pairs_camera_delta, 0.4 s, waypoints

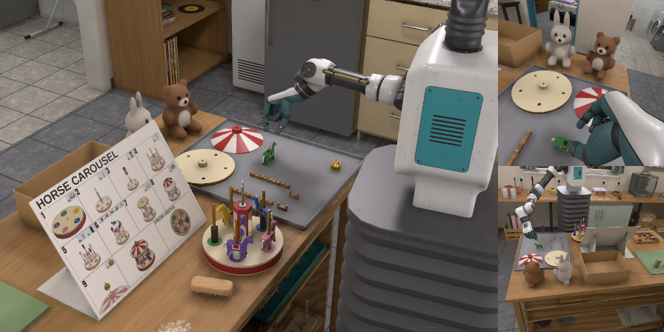R 69 -110 1941, -24 96 16, -83 -29 47, 11, tips 15 28 124, 15 64 126, 6 44 75, -10 40 66, -21 39 59. Base. Camera 1860, 0 -84 -54

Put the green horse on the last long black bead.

position x=+2 y=+41 z=+29 rotation rx=-0.2 ry=-2.3 rz=-0.3 grip=-1 thumb thumb_x=+0 thumb_y=+0 thumb_z=+0 index index_x=+0 index_y=+1 index_z=+0 middle middle_x=+0 middle_y=-1 middle_z=-1 little little_x=+0 little_y=+0 little_z=+0 | base forward=+0 left=+0 turn_left=+0.0
